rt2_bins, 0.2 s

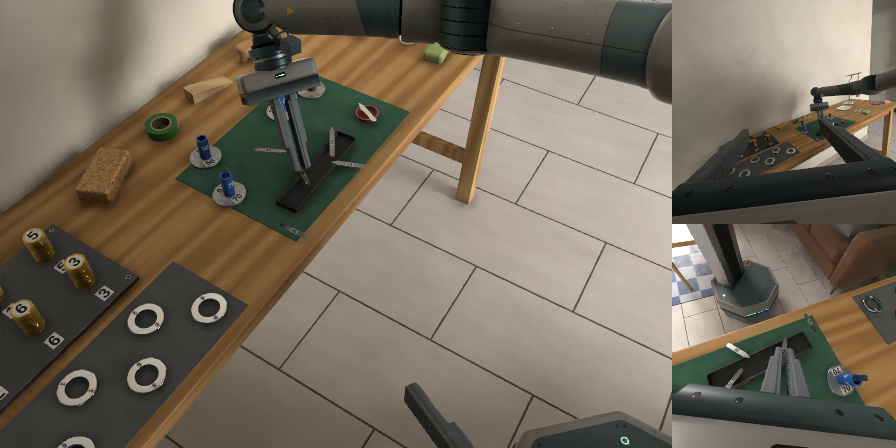R 531 -605 47, -12 54 -83, 97 23 2, 8. L 581 -6 321, 31 -95 -7, -95 -31 -3, 128. Camera 619 172 805, -12 -63 -77, -98 21 -1

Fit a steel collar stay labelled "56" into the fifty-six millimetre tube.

0 137 123 150 105 108 144 242 128 128 128 128 128 128 0
